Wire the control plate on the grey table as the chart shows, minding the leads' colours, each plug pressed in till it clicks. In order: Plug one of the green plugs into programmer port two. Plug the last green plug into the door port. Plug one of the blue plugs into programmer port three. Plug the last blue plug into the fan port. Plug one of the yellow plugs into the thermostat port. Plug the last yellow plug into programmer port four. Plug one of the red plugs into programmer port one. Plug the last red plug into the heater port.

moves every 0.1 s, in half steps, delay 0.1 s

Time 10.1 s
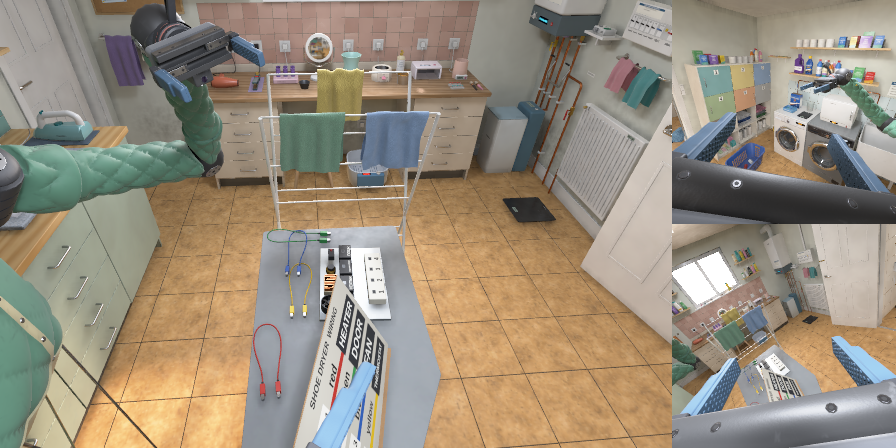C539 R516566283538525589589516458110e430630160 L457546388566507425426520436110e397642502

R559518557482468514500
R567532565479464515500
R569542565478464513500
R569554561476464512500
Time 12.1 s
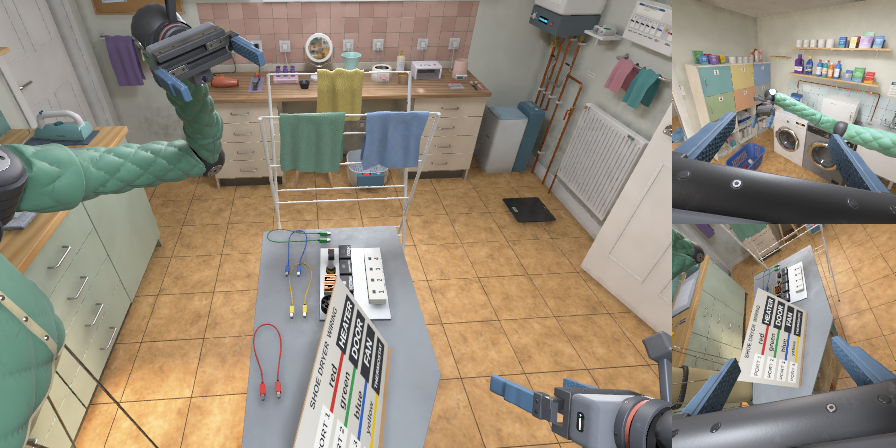C539 R560622319468564570594531515110e479635218 L457546389566507425426520436110e397641502

R495492496
hold
hold
hold
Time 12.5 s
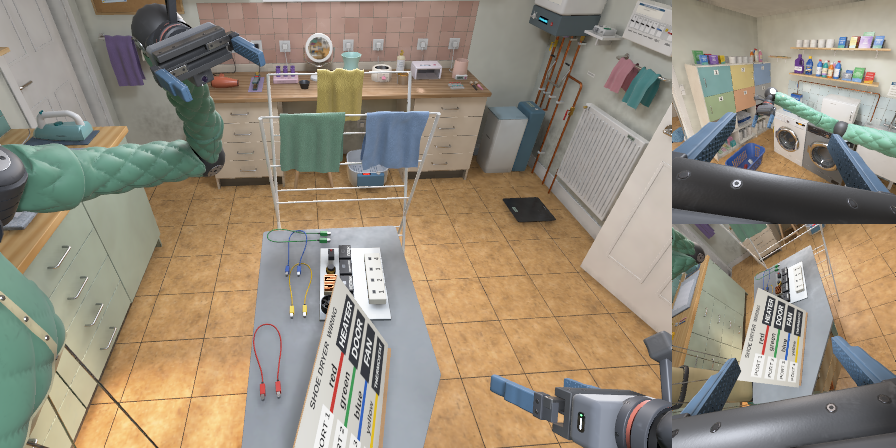C539 R560621318468564570594531515110e479635217 L457546389566507425426520436110e397641502

hold
L498498499
L506504502501498503500
L518518505501494509500e493506502
L534536511500490517500e482504508
L550556519500486523500e471502514
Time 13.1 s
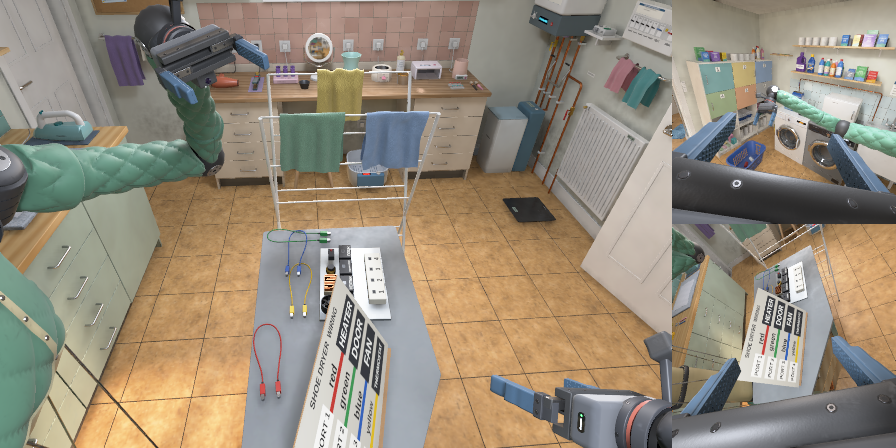C539 R560621318468564570594531515110e479635217 L460548390567509426426517435110e396641503

L564576529499480530500e463500518
L573598539499476536500e455496521
L579620552499470540500e448492525
L574638565501466543500e442488527
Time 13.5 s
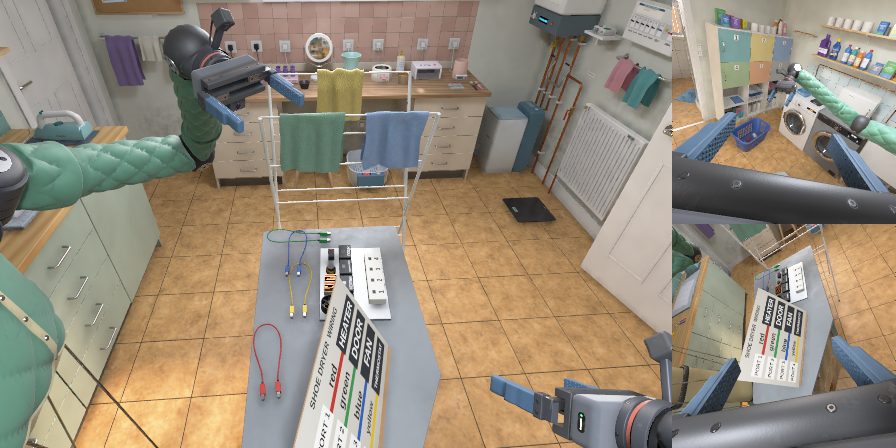C539 R560621318468564570594531515110e479635217 L474565396573524436434501425110e387639508

L570660579502460546500e440482528
L560674594504456546500e438478528
L544684607504454546500e436476527
L528694622506450545500e434472526
